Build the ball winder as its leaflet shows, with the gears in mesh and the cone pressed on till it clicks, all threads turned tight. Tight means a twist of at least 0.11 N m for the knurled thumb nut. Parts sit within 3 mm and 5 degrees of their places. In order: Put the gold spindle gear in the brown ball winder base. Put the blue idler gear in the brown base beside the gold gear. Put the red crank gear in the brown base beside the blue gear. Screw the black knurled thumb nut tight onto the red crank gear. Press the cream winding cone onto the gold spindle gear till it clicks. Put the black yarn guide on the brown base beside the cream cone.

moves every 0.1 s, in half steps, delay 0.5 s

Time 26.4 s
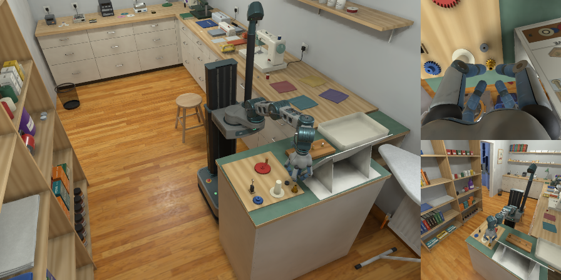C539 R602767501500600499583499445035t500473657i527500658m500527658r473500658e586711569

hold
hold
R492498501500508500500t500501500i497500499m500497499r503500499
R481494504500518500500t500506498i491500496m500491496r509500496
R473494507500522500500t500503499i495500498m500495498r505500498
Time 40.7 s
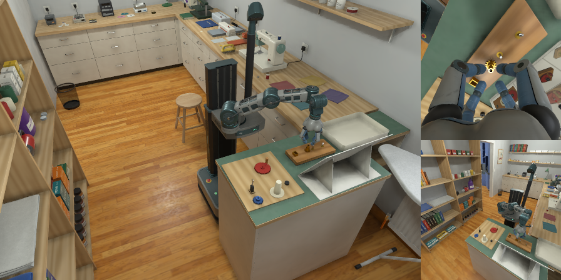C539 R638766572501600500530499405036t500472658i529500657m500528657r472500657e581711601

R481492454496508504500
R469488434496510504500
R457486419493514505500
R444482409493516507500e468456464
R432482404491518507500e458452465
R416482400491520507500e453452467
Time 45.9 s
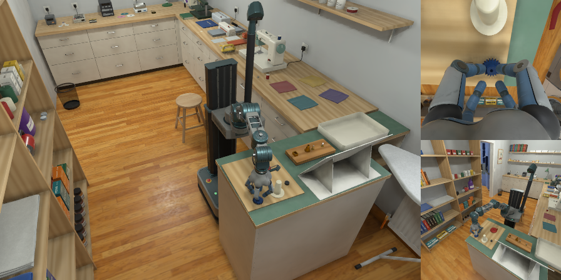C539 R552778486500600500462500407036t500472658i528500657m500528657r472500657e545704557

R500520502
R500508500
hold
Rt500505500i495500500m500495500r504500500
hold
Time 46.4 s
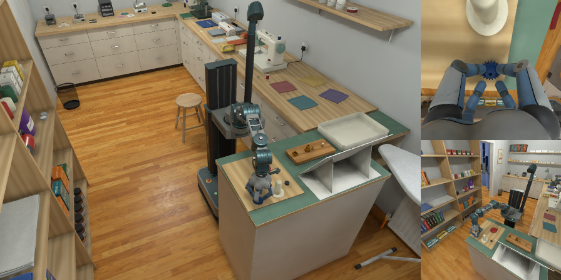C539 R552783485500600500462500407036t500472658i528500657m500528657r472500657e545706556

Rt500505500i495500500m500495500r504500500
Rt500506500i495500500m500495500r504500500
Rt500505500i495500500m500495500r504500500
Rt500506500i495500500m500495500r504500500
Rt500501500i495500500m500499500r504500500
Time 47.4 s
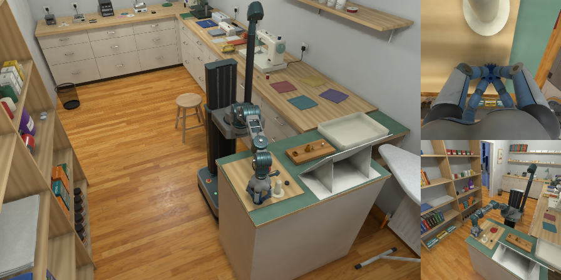C539 R552786485500600500462500407020t500481658i519500657m500520658r479500657e545707555

Rr514500493
hold
hold
R500486500
R500474500
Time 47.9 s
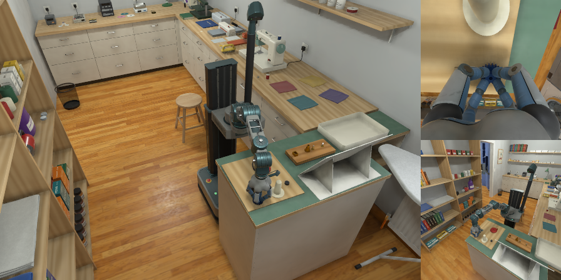C539 R552786485500600500462500407017t500483658i517500657m500519658r480500657e545707555

R500470500
R500476500
R500484500
hold
hold
hold
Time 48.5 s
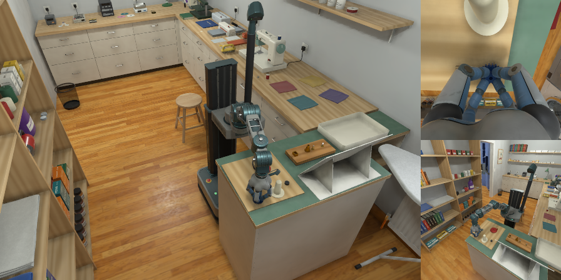C539 R552783485500600500462500407017t500483658i517500657m500519658r481500657e545706556

R502482502498500500500
R504462504494500499500
R509440511488500499500
R518430520482500496500
R538436538481500494500
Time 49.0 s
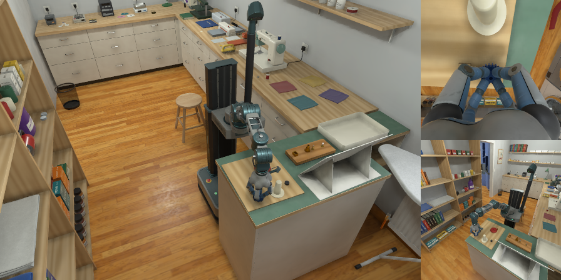C539 R552780485500600500462500407017t500483658i517500657m500519658r481500657e545706556

R558454559479500490500
R571468572479500488500
R574476577479500488500
R574482577483500488500
R576486577487500491500
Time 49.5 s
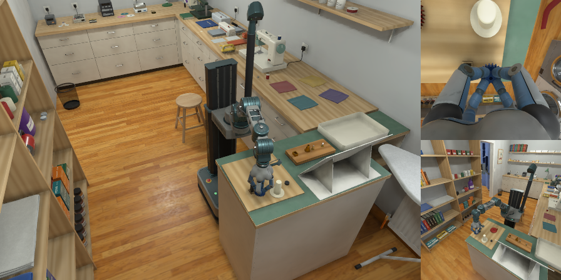C539 R554769487501600491462492408017t500483658i517500657m500519658r481500657e546696564

R576488577493500493500
R576490577495500493500
R576494575
R576498575500500496500
R578500573502500496500
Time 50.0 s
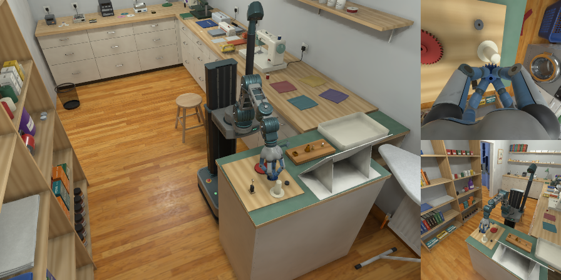C539 R572760504511595472460478411017t500483658i517500657m500519658r481500657e549679590

R576502573
R576502573504500498500
R578502575506500499500
R578502573508500501500
R578506573510500503500
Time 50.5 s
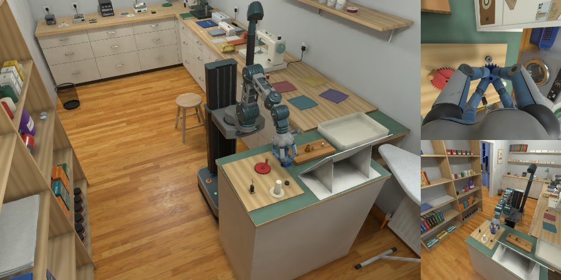C539 R593758524516593467459476412017t500483658i517500657m500519658r481500657e554675608

R578508573513502506500
R579508571515502508500
R577510571519500510500
R577514571523500513500
R577514569525500513500
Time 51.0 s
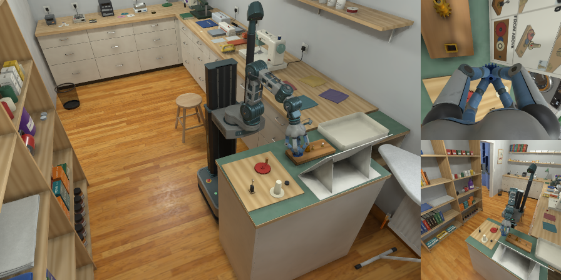C539 R613758544517594470458480411017t500483658i517500657m500519658r481500657e560675617

R573516564523500513500
R559524553519500510500
R540532537513500507500
R520536518508500503500
R507534507504500500500
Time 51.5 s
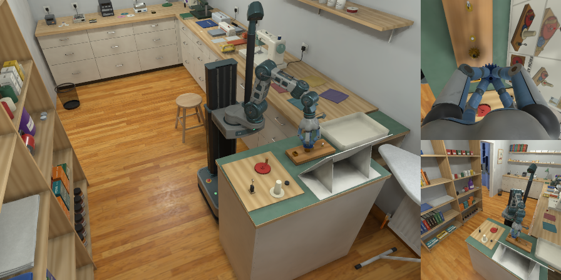C539 R634761563509598485458490410017t500483658i517500657m500519658r481500657e575676617

R500520500
hold
R498500500
hold
hold
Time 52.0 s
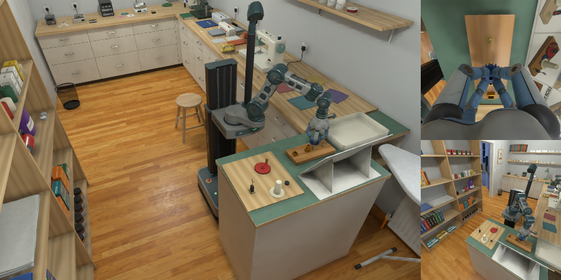C539 R647768576500600500459500409017t500483658i517500657m500519658r481500657e590680613

R498508498
R498514498500500498500
R498516498
R500514500
hold
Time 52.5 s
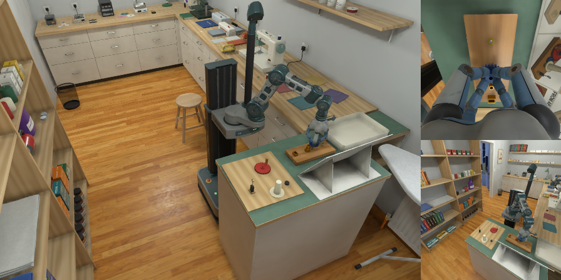C539 R647771576500600500458501409017t500483658i517500657m500519658r481500657e590681612

R500502500
hold
hold
hold
R500510500
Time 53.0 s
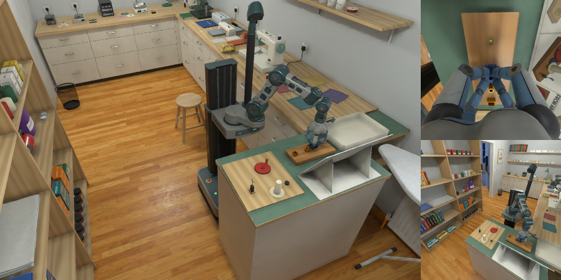C539 R647774576501600501459501409017t500483658i517500657m500519658r481500657e591681611

R500522500
R500528500t500511494i486501492r514501493
R498524500i486501492r514501493
R498514500i486501493r514501493
Ri486501493r514501493
Ri486501493r514501493
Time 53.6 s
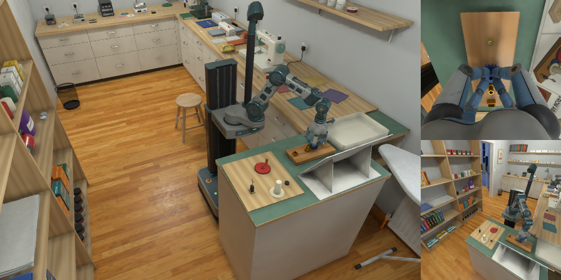C539 R647776576501600501458501409017t500483658i517500657m500519658r481500657e591681611

Ri486501493r514501493
Ri486501493r514501493
Rt500505498i493501497m500492497r507501497
Rt500501500i499500500m500501500r499500500
Rt500498500i502500500m500502500r498500500
Rt500496500i504500500m500504500r496500500
Rt500491499i508500499m500507499r492500500
R500500500t500492499i508500499r494500500
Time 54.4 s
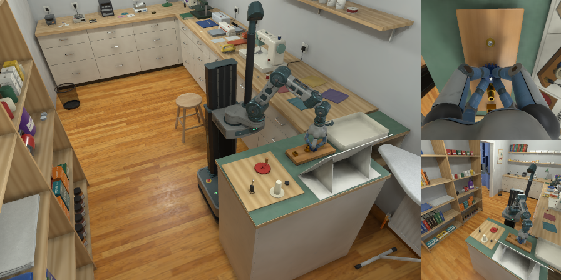C539 R647780576501600501459501409016t500483657i517500657m500519658r481500657e592682610

Rt500495500i505500500m500503500r498500500
Rt500499500
hold
hold
R500480500
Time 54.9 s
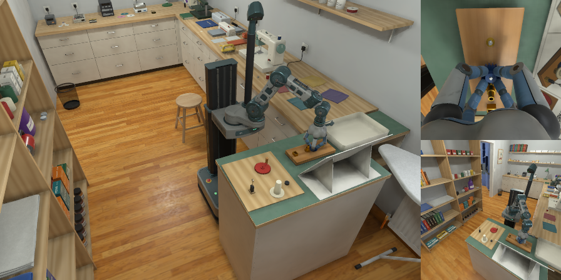C539 R647780576501600501458501409026t500478658i522500657m500523658r476500657e592682610

R496462500498500500500t500494500i506500500m500506500r493500500
R479452492492496495500t500482500i518500500m500518500r481500500
R457452485485492490500t500471500i529500500m500529500r471500500
R436460477479488486500t500471500i530500500m500531500r470500500
R424474474476484481500i521500500
R415482468476482483500m500511499e394484533
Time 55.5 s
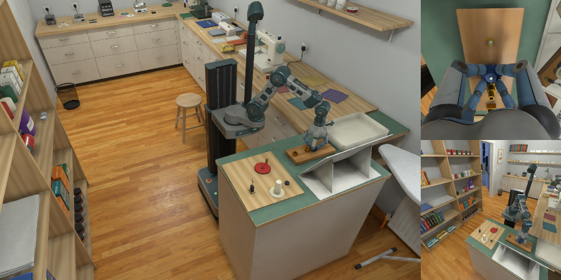C539 R647779576501600501458501409034t500473657i527500657m500527658r474500657e592682611

R407486464479482488500e396494529
R402490461483482492500
R402494461486482496500
R404496461492482503500
R404500459493482507500
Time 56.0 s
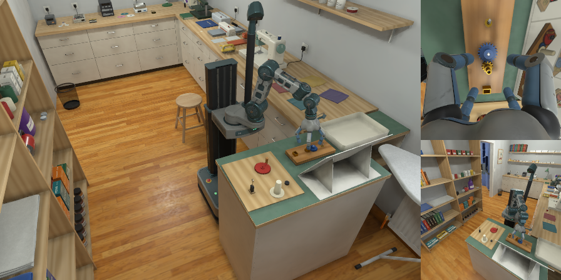C539 R635768571513598487466492406101t500439658i559500658m500560658r441500658e574675619

R404504459497482510500
R402506459501482512500
R404510459506482517500
R406514459512482517500
R412516460518482520500
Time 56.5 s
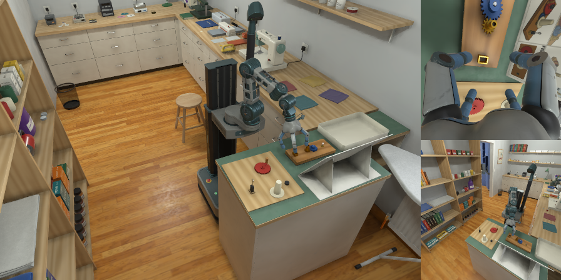C539 R610765561522594475482479404107t500437657i563500658m500563657r437500657e550675625

R420520463522484521500
R431524466522486521500
R441526473518488518500
R462530484513492511500
R485530492505496507500
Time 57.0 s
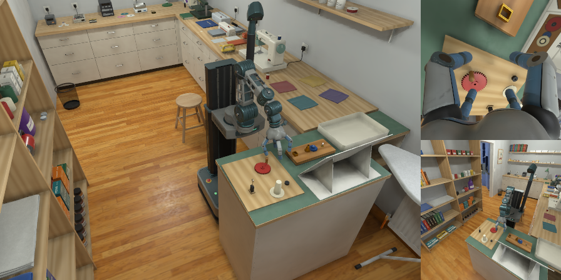C539 R584768550515597481501481402107t500437657i563500658m500564657r437500657e543675620

R496520498
hold
hold
hold
hold
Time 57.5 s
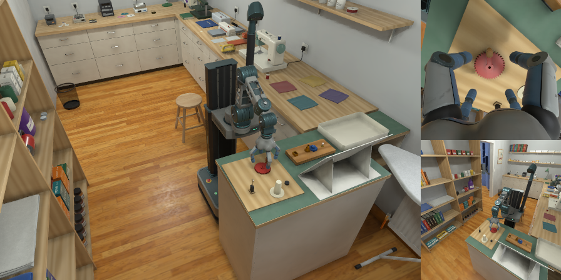C539 R567774543501600500516500401107t500437657i563500658m500564657r437500657e545675603

R500516500
R500532500
R500542500
R500544500
R500540502
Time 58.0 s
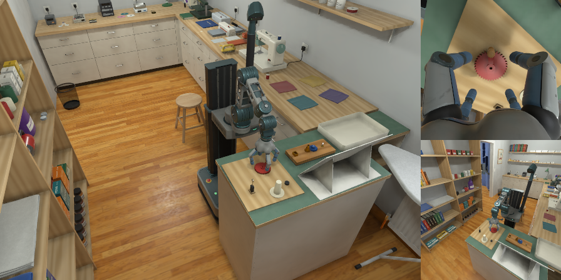C539 R566777542500600500516500401107t500437657i563500658m500564657r437500657e546676602

R500530500
R500516500
hold
hold
Rt500505500i496500500m500495500r505500500
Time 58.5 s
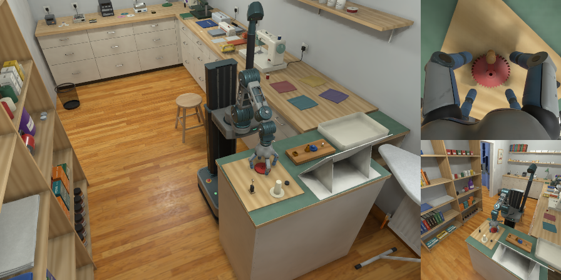C539 R566786543500600500516500401107t500437657i563500658m500564657r437500657e547677597

hold
Rt500505500i495500500m500495500r505500500
Rt500505500i495500500m500495500r505500500
Rt500505500i495500500m500495500r505500500
Rt500505500i495500500m500495500r505500500
Rt500505500i495500500m500495500r505500500
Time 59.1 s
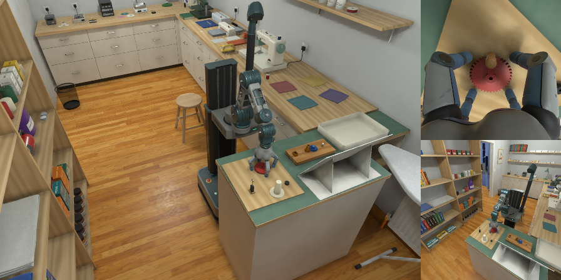C539 R566789542500600500516500401106t500438657i563500658m500563657r438500657e548677595

Rt500499500i500500499m500499500r500500501
Rt500504499i494500499m500494499r506500499
Rt500508498i488500498m500487498r513500498
Rt500512498i483500497m500483497r518500497
hold
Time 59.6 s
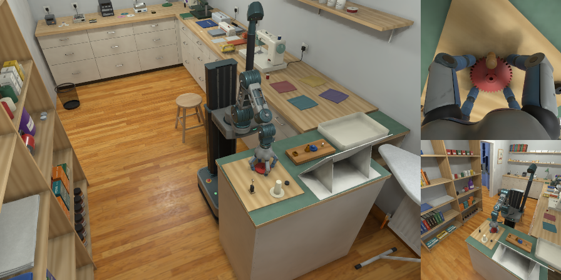C539 R566789542500600500516500401090t500446658i555500658m500555657r446500657e548677595

Ri484500498m500484498
hold
Ri485500498
hold
R500494500
R500482500
R500474500
R500472500
R500478500
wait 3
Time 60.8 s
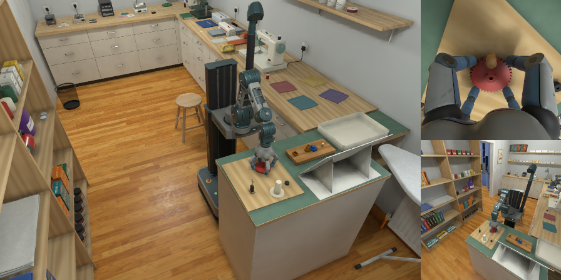C539 R566787542500600500516500401087t500447657i553500657m500553657r447500657e548677596

R511488505496498498500t500510499i485500497m500485497r515500497
R517480508494496495500t500498502i503500502m500503502r497500502
Rt500501502i500500503m500500503r500500503
R504498502500498500500t500502501i500500502m500500502r500500502
Ri497500501r503500501
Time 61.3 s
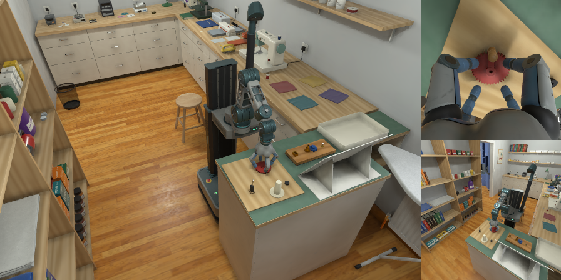C539 R566783542500600500516500401068t500456656i543500656m500543656r458500656e547676598

Rt500505500i495500500m500495500r504500500
Rt500504500i495500500m500495500r504500500
Rt500504500i495500500r505500500
Rt500504500i495500500m500495500r505500500
Rt500504500i495500500m500495500r504500500
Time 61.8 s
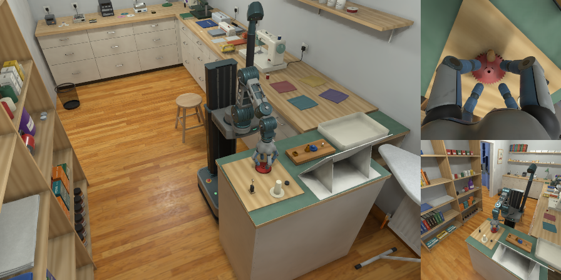C539 R569781543502600497518497402058t500460657i538500657m500538657r463500657e546676602

Rt500504500i495500500m500495500r505500500
Rt500504500i495500500m500495500r505500500
Rt500504500i495500500m500495500r505500500
Rt500504500i495500500m500495500r505500500
Rt500504500i495500500m500495500r505500500
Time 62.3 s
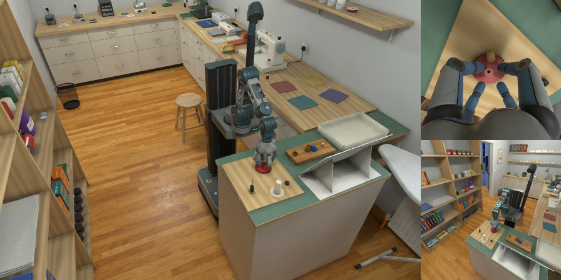C539 R569781544502600498518497402045t500467657i531500657m500531657r470500657e547676602

Rt500504500i495500500m500495500r505500500
Rt500504500i495500500m500495500r505500500
Rt500504500i495500500m500495500r505500500
Rt500504500i495500500m500495500r505500500
Rt500504500i495500500m500495500r505500500
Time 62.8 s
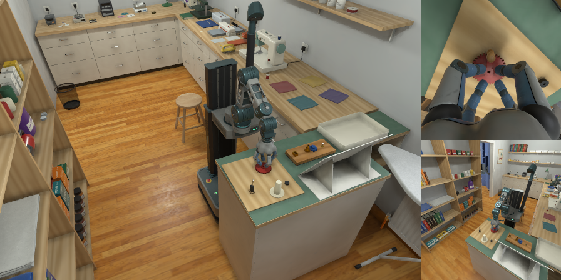C539 R569781544502600498518497402031t500473657i524500657m500524657r477500657e547676602

Rt500504500i495500500m500495500r505500500
Rt500504500i495500500m500495500r505500500
Rt500504500i495500500m500495500r505500500
Rt500504500i495500500m500495500r505500500
Rt500504500i494500499m500494499r506500499
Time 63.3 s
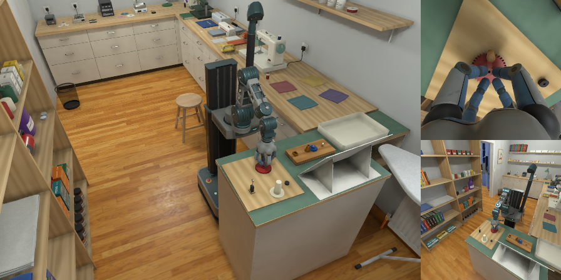C539 R569781544502600498518497402018t500479657i516500657m500517657r484500657e547676602

Rt500505500i494500499m500493499
Rt500499500i502500499m500501499r498500499
R498500500502504500500t500486499i516500498m500515498r484500498
R496498500502510502500t500477500i526500499m500526498r474500499
R494498501504512502500t500469500i536500499m500536499r464500499
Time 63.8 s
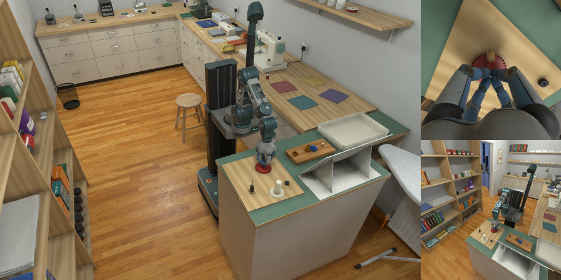C539 R569781544502600498518497402007t500486657i511500659m500512659r489500659e547676602

R494498501504512502500t500468501i539500500m500539500r461500500
R496498500502508500500t500473499i529500499m500528499r471500499
Rt500484499m500516499
R498500500
hold
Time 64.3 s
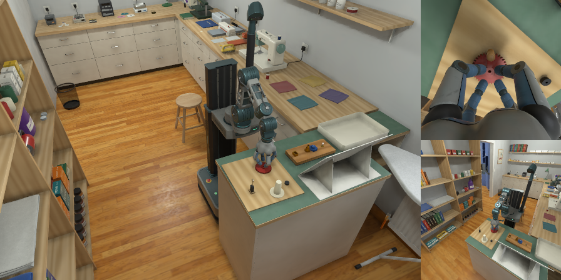C539 R568780544501600499514498401041t500469658i529500658m500529658r471500658e547676601

Rr499500500
hold
hold
R502510500
R502522500
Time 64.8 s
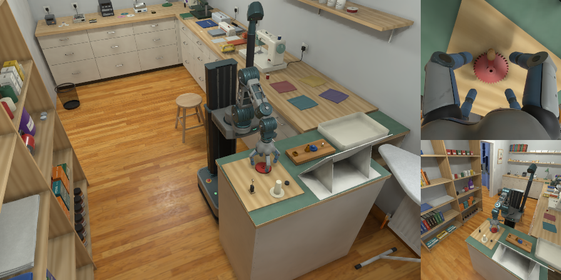C539 R567780544500600500509500400106t500437657i563500657m500563658r437500657e547676601

R500532500
R498534500
R500528500
R500522500
R500512500
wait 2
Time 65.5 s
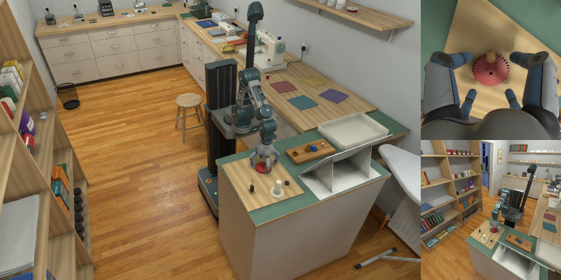C539 R568784544500600500509500400107t500437657i563500657m500563657r437500657e548676598

Rt500505500i495500500m500495500r505500500
hold
Rt500505500i495500500m500495500r505500500
Rt500505500i495500500m500495500r505500500
Rt500505500i495500500m500495500r505500500
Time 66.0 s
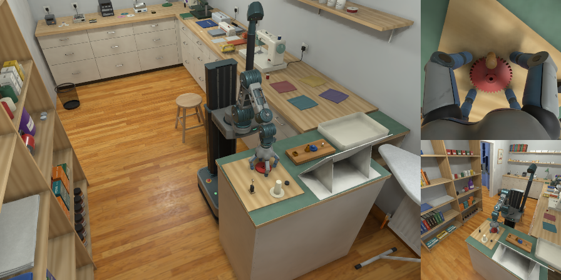C539 R567789544500600500509500400107t500437657i563500657m500563657r437500657e549677595

Rt500505500i495500500m500495500r505500500
Rt500501500i495500500m500495500r505500500
Ri499500500m500499500r501500500
Rt500505499i493500499m500493499r507500499
Rt500509499i487500498m500487498r513500498
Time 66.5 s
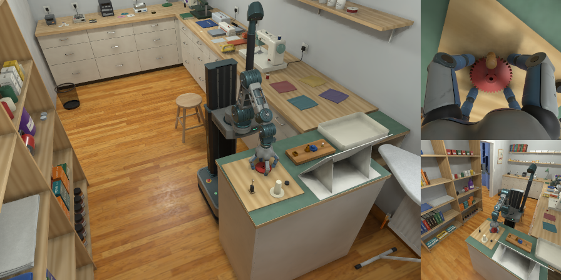C539 R568789544500600500509500400093t500444657i557500657m500557658r443500657e549677595

Rt500512498i483500497m500483497r517500497
hold
Rr516500498
hold
Rt500510499
hold
R500494500
R500482500
R500472500
R500472500
R500478500
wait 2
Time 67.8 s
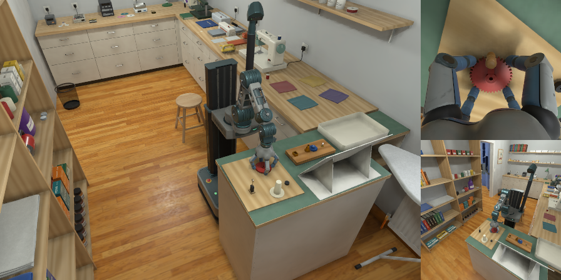C539 R568788544500600500509500400087t500447657i553500657m500554657r447500657e549677596

hold
hold
R510488505498498500500
R523476511492494497500
R544470519487486493500
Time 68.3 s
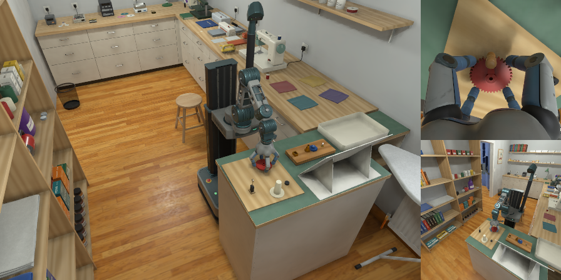C539 R568783544500600500509500400087t500447657i553500657m500554657r447500657e548676599

R559468527481480488500
R571468532479476486500
R577468535479474486500
R583470535481472488500
R588472538481472490500
R592474538485472492500
